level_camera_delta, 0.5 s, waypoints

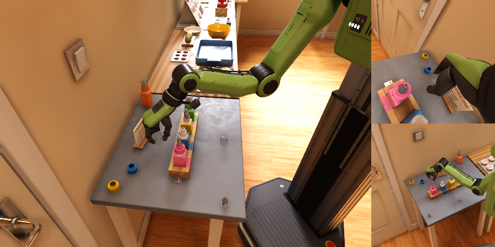R -99 545 555, 0 100 0, -94 0 -35, 13, tips 15 27 124, 15 64 125, 7 45 62, -10 43 55. Base. Camera 657, -1 65 76, 100 2 0

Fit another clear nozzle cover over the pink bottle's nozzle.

R566449467500479500488t502521494i503482494m500500500r500499500
